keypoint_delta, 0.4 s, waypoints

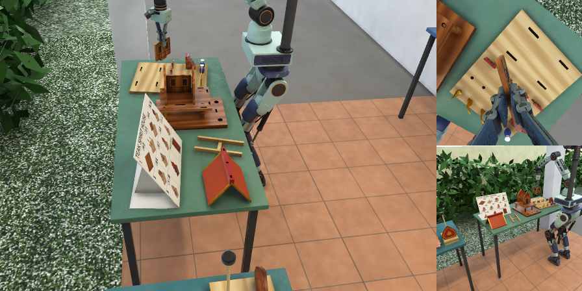R -264 902 1963, 0 100 0, -85 0 52, 7. Base. Camera 1903, 2 63 78, 100 -4 0

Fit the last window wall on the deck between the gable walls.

R540416389489500495514501502 B500500500
